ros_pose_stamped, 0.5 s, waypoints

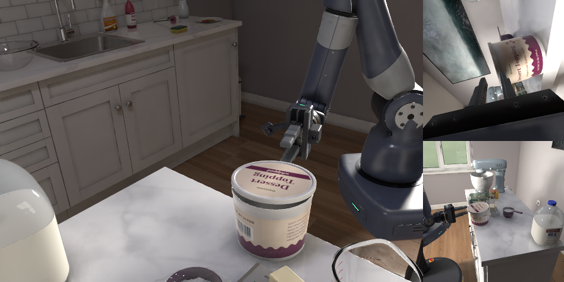R 366 166 127, 47 88 0, 0 0 -100, 30. Camera 526 815 487, -2 -89 -45, -100 5 -5
pose: {position: {x: 0.3663, y: 0.1665, z: 0.1271}, orientation: {x: -0.686, y: 0.171, z: -0.171, w: 0.686}}
gripper: {position: 0.0295}

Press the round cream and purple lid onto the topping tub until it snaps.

pose: {position: {x: 0.3726, y: 0.1804, z: 0.1354}, orientation: {x: -0.686, y: 0.171, z: -0.171, w: 0.686}}
